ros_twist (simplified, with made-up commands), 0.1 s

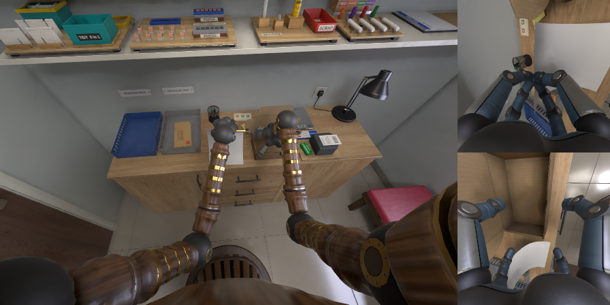R 692 -287 967, 31 0 -95, -67 71 -21, 150, tips 0 -85 179, 85 0 179, 0 85 179, -84 0 179. L 762 -44 1039, 73 -6 -68, -54 -67 -52, 5, tips 0 12 179, 13 -1 179, 0 -13 178, -13 0 178. Base. Head -5 55. Camera 108 -8 1755, 57 -5 -82, -9 -100 0

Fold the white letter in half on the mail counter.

right_twist: {linear: {x: 0.000, y: 0.000, z: 0.000}, angular: {x: 0.00, y: 0.00, z: 0.00}}
right_gripper: {position: 0.150}
right_thumb: {thumb_x: 0.000, thumb_y: 0.000, thumb_z: 0.000}
right_index: {index_x: 0.000, index_y: 0.000, index_z: 0.000}
right_middle: {middle_x: 0.000, middle_y: 0.000, middle_z: 0.000}
right_ring: {ring_x: 0.000, ring_y: 0.000, ring_z: 0.000}
left_twist: {linear: {x: 0.171, y: -0.002, z: -0.174}, angular: {x: 0.00, y: -0.12, z: 0.02}}
left_gripper: {position: 0.000}
left_thumb: {thumb_x: 0.000, thumb_y: 0.000, thumb_z: 0.000}
left_index: {index_x: 0.000, index_y: 0.000, index_z: 0.000}
left_middle: {middle_x: 0.000, middle_y: 0.000, middle_z: 0.000}
left_ring: {ring_x: 0.000, ring_y: 0.000, ring_z: 0.000}
cmd_vel: {linear: {x: 0.000, y: 0.000}, angular: {z: 0.00}}
head: {pan: 0.00, tilt: 0.00}
